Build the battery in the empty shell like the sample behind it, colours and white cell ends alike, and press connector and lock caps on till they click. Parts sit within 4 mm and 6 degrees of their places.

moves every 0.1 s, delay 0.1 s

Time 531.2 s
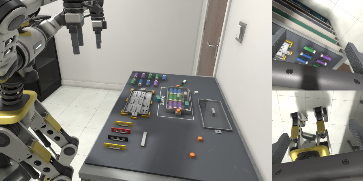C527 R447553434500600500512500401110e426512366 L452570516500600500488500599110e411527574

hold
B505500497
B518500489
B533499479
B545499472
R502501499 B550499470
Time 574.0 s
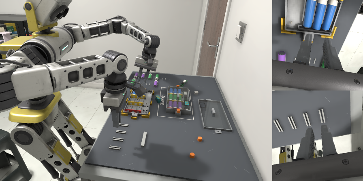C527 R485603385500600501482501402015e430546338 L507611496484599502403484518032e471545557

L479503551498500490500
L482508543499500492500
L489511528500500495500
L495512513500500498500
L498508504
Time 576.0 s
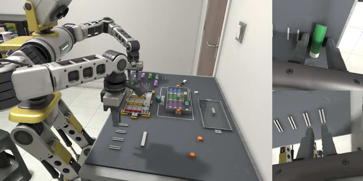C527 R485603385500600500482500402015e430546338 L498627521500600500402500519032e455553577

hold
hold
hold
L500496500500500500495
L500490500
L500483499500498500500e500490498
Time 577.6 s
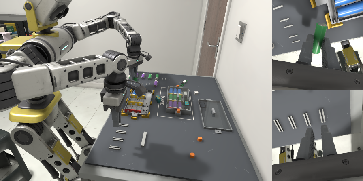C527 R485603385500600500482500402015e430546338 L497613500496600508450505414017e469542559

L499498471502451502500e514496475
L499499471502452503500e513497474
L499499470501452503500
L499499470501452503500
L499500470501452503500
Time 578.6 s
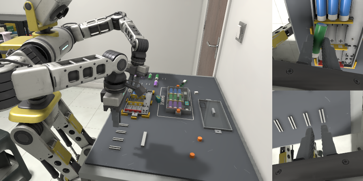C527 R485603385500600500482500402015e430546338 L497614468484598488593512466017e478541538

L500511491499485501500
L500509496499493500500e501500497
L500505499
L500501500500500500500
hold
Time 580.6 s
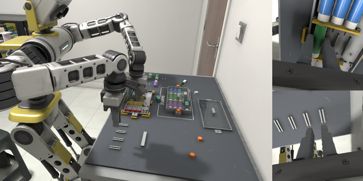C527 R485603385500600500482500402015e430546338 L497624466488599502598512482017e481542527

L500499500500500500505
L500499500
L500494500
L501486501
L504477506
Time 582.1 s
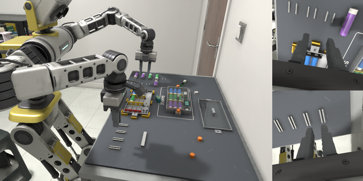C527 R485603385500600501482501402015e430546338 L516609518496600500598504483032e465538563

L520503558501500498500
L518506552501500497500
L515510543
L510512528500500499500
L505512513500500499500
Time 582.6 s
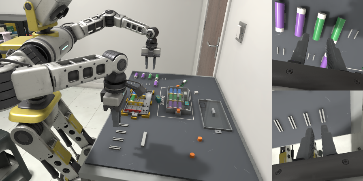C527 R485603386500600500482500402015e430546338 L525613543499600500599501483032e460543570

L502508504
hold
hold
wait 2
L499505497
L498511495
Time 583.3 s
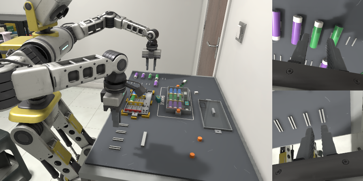C527 R485603385500600500482500402015e430546338 L525616544500600500599500483032e460544570

L498518495500501500500
L498522495
L499520497
L500514499
L500507500
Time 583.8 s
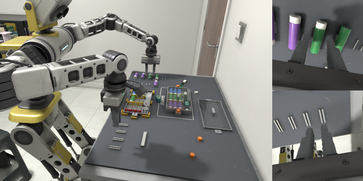C527 R485603385500600500482500402015e430546338 L524625542500600500598500482032e462548570

hold
hold
hold
L500500500500500500482
hold
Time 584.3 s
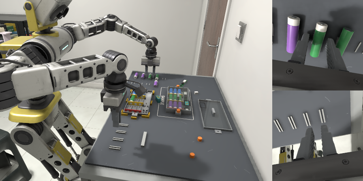C527 R485603385500600500482500402015e430546338 L524626542500600500598500482017e462548570

hold
L500500500500500500495
L500497500
L500491500
L500482498500502499500
L499475495499505499500
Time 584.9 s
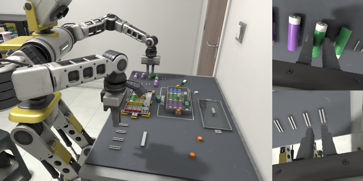C527 R485603385500600500482500402015e430546338 L524622541500600500598500481017e461546570

L498475488499513499500
L495482479498522499500e498490499
L493489471497532499500
L492494464496541499500
L490496459495545499500
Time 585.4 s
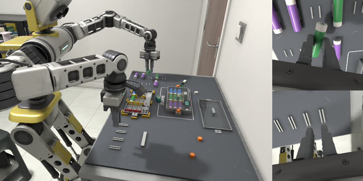C527 R485603385500600500482500402015e430546338 L521614529501600495577496437017e461543569

L489496457495546499500
L488496457495547500500
L488496457495548502500e515501482
L488497458495548503500e517501478
L487498459495547503500e518503475
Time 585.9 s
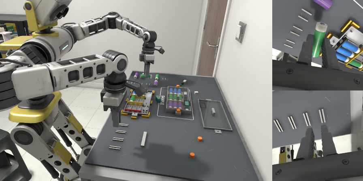C527 R485603385500600500482500402015e430546338 L515612505491599488498488401017e468544561

L487499460496547503500
L487499460497547504500
L488500460498547505500
L488501461498548505500
L488502462499548505500
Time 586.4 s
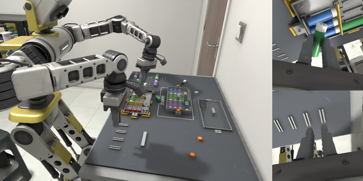C527 R485603385500600500482500402015e430546338 L507611483475597499422479440017e479547541

L489502463500547504500
L491504466501543504500
L493508471501537503500
L495511479501527502500
L497512489501515501500
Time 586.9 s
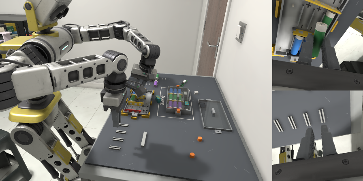C527 R485603385500600500482500402015e430546338 L503615466475595520404473507017e483551518

L499509495500506501500
L500504499500502500500
L500501500
hold
hold
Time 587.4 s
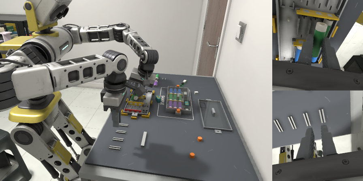C527 R485603385500600500482500402015e430546338 L502617465476595522405473513017e483553516

L500504500
L500508500499499500500
L500509499
L500509499499499500500
L500508499495500501500e500502507
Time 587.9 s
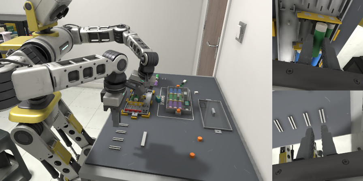C527 R485603385500600500482500402015e430546338 L502621464476595520404473512017e483555516

L500507500490500502500
L500505501488500502500
L500504500490500502500
L500502500494500501500
hold
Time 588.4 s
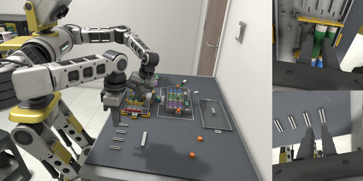C527 R485603385500600500482500402015e430546338 L502624464473596504405473517017e483557524

hold
hold
L500500500501500500510
L500500500501500500505
L500499500500500500500
hold
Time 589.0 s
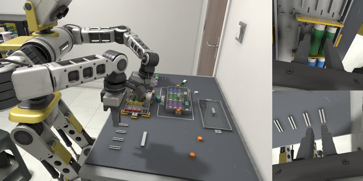C527 R485603385500600500482500402015e430546338 L502624464473596504405472517022e483557524

L501497500
L502491500
L504482502
L507473507500500499500
L511474519500500498500
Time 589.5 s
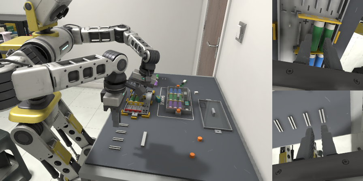C527 R485603385500600500482500402015e430546338 L504618465473596504405473517022e483553525

L516482534499500497500
L521490547499500495510
L523493553499500494500
L523495556500500494500
L524496557500500494500
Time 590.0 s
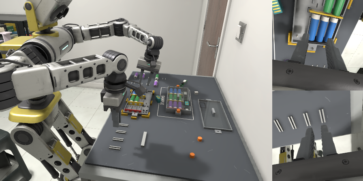C527 R485603385500600500482501402015e430546338 L514610488481598502403481517032e478549544

L524497556499501494500
L524499556499500494500e486497528
L525501556499500494500
L525502556500500494500
L522506552500500494500
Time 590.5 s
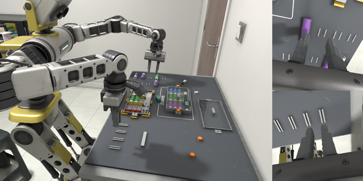C527 R485603385500600500482501402015e430546338 L528609519493600501402493518032e471549559

L519509546500500495500
L514511533500500496500
L508512517
L503510506
L501505502
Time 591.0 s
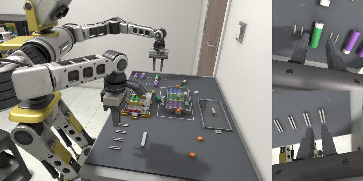C527 R485603385500600500482500402015e430546338 L535615537499600500402499518032e469553563

hold
hold
hold
L500505502
L500511505
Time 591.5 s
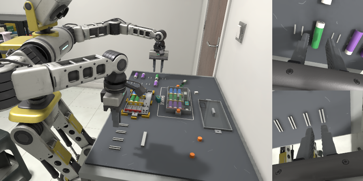C527 R485603385500600500482500402015e430546338 L535616538500600500402500518032e469554563

L500518506
L499522505499500499500
L499520503
L500514502
L501507500
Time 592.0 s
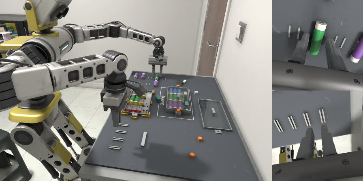C527 R485603385500600500482500402015e430546338 L535626540500600500402500518032e468558564

hold
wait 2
L500500500500500500482
hold
hold
L500500500500500500495
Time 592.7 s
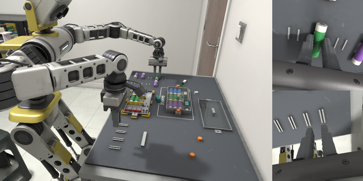C527 R485603385500600500482500402015e430546338 L535626540500600500402500518017e468558564

L500496500
L500490500
L499481497
L496473491501500501500
L492473479502500503500
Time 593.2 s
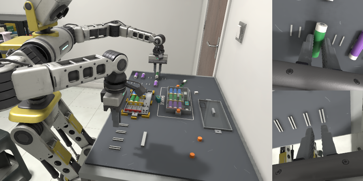C527 R485603385500600500482500402015e430546338 L535619538500600500402500518017e468555564

L487481463503500504500e507486488
L483489451504500505500e512489481
L481492444505499505500e514490475
L479494442505499505500
L479496442505499506500
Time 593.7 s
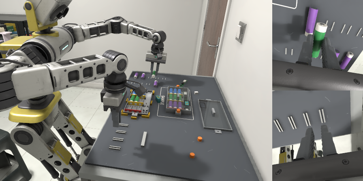C527 R485603385500600500482500402015e430546338 L525612512492599508402490516017e474549553

L479497442505500506500
L479499442505500506500
L479500442504500505500
L479502441504500505500
L481504445504500505500
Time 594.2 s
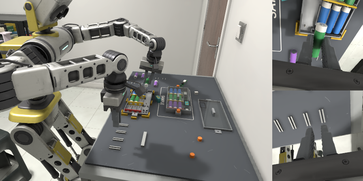C527 R485603385500600500482500402015e430546338 L513611480481597518403478515017e482549528

L484508453504500504500
L488511466502500503500
L493513481501500502500
L497510493
hold
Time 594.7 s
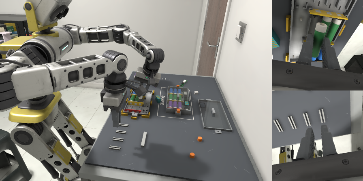C527 R485603385500600500482500402015e430546338 L508617464476595522405473513017e483554512

L500501500
hold
hold
L500504500500499500500
L500508499499498500500
L500510499
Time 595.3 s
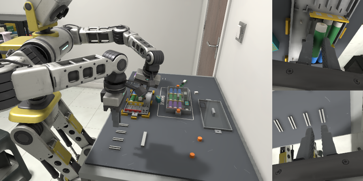C527 R485603385500600500482500402015e430546338 L508619463476595521405473512017e483555512

L500509499499500500500
L500508499495500501500
L501507499490500501500
L501506500489500502500
L500504501490500502500
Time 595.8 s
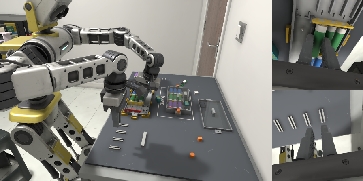C527 R485603386500600500482500402015e430546338 L508623463474596509405473515017e483559517

L499502500494500501500
hold
L500500500
hold
hold
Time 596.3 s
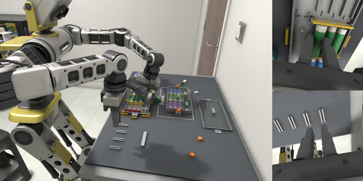C527 R485603385500600500482500402015e430546338 L508624463473596504405473517017e483559520

L500500500500500500510
L500500500500500500505
hold
hold
L500499500
L501493500
